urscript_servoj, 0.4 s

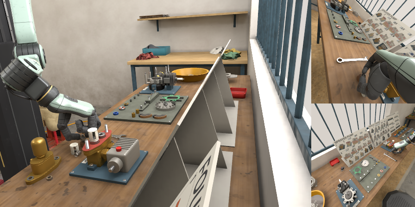R joints 50 17 79 39 -94 -86, 484 -284 23, 2 2 -100, 77 64 3, 4, tips 22 38 129, 24 69 131, 8 53 80, -14 50 72. Torso joints 740. Base. Camera 936 -872 363, -32 89 -32, 95 31 -7
servoj([0.8778, 0.2903, 1.3737, 0.6761, -1.6401, -1.5097])
rq_move(246)
set_thumb([0.022, 0.038, 0.129])
set_index([0.024, 0.069, 0.131])
set_middle([0.008, 0.053, 0.080])
set_ring([-0.014, 0.050, 0.072])
set_torso([0.740])
set_base([0.000, 0.000, 0.0000])

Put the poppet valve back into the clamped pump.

servoj([0.8753, 0.2999, 1.4391, 0.6808, -1.6973, -1.4598])
rq_move(255)
set_thumb([0.023, 0.041, 0.127])
set_index([0.025, 0.066, 0.130])
set_ring([-0.013, 0.050, 0.072])
set_base([0.000, 0.000, -0.0001])
